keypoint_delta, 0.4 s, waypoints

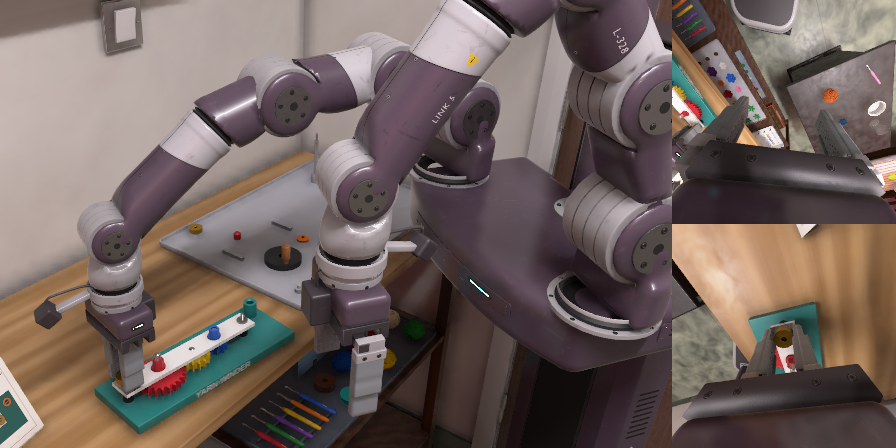R -259 678 773, 0 100 0, -70 0 71, 27. L 33 510 599, 0 100 0, 36 0 -93, 94. Base. Camera 743, 2 48 87, 100 -5 0

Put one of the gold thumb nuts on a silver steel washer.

R500500499523500531475500469 L500500500 B500500500
